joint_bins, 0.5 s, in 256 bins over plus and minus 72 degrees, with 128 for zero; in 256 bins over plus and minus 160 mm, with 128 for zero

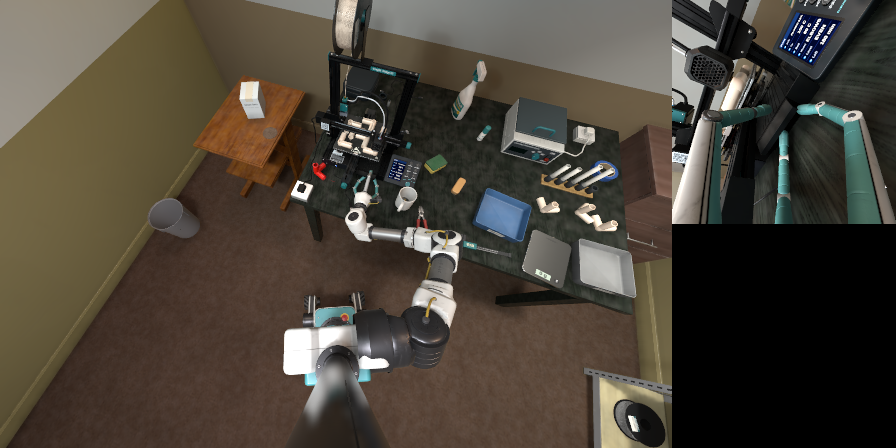R joints 59 37 -101 94 -22 -82 -63, 736 -214 783, 91 -34 -24, -23 9 -97, 44, tips 0 -28 200, 25 15 199, -25 14 200. Torso joints 287. Base. Camera 108 -10 1786, 36 -2 -93, -6 -100 0

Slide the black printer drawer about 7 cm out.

128 128 128 128 128 128 128 49 128 134 128 125 127 128 133 125 128 128 128 128 128
